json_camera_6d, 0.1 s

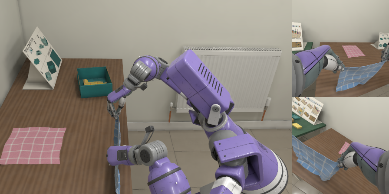R -125 82 1333, -2 91 42, -98 7 -19, 0, tips 13 48 124, 23 50 126, 6 53 128, -13 47 122. L -103 211 1134, -10 26 96, 99 -1 11, 0, tips 16 -44 125, 22 -51 126, 8 -50 126, -13 -47 122. Base. Camera 1051, 6 -84 -54
{"right": {"position": [-0.125, 0.082, 1.333], "rotation": [0.204, 0.417, -0.886, -0.979, 0.066, -0.194], "gripper": 0.000, "thumb": [0.013, 0.048, 0.124], "index": [0.023, 0.050, 0.126], "middle": [0.006, 0.053, 0.128], "ring": [-0.013, 0.047, 0.122]}, "left": {"position": [-0.103, 0.211, 1.134], "rotation": [-0.034, -0.965, 0.260, 0.994, -0.005, 0.110], "gripper": 0.000, "thumb": [0.016, -0.044, 0.125], "index": [0.022, -0.051, 0.126], "middle": [0.008, -0.050, 0.126], "ring": [-0.013, -0.047, 0.122]}, "base": [0.000, 0.000, 0.000]}

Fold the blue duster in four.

{"right": {"position": [-0.140, 0.094, 1.339], "rotation": [0.176, 0.418, -0.891, -0.984, 0.068, -0.162], "gripper": 0.000, "thumb": [0.019, 0.079, 0.107], "index": [0.019, 0.029, 0.115], "middle": [0.006, 0.037, 0.120], "ring": [-0.013, 0.047, 0.122]}, "left": {"position": [-0.119, 0.223, 1.140], "rotation": [-0.047, -0.965, 0.257, 0.995, -0.022, 0.100], "gripper": 0.000, "thumb": [0.019, -0.080, 0.108], "index": [0.018, -0.030, 0.116], "middle": [0.005, -0.038, 0.120], "ring": [-0.013, -0.048, 0.122]}, "base": [0.000, 0.000, 0.000]}
